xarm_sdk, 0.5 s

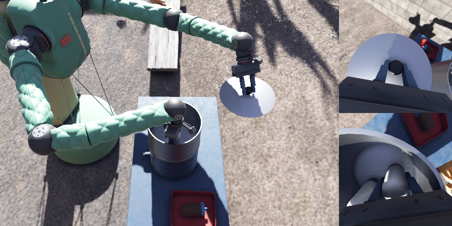R 877 -322 941, 0 1 -100, 4 -100 -1, 51. L 1112 -48 1074, 41 -47 -78, -75 -66 0, 33. Base. Camera 1163 -1044 2144, -24 56 -80, 92 39 0
right.set_servo_cartesian([877.4, -321.7, 941.3, -179.7, 0.0, 2.0])
right.set_gripper_position(398)
left.set_servo_cartesian([1111.6, -47.6, 1073.7, 179.7, -38.3, -48.4])
left.set_gripper_position(257)
base.move(0.0, 0.0, 0.0)

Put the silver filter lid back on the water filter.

right.set_servo_cartesian([876.9, -320.4, 941.3, -179.7, 0.1, -61.2])
right.set_gripper_position(299)
left.set_servo_cartesian([1111.7, -47.2, 1074.0, 179.6, -38.4, -48.3])
left.set_gripper_position(166)
base.move(-0.1, 0.0, 0.0)
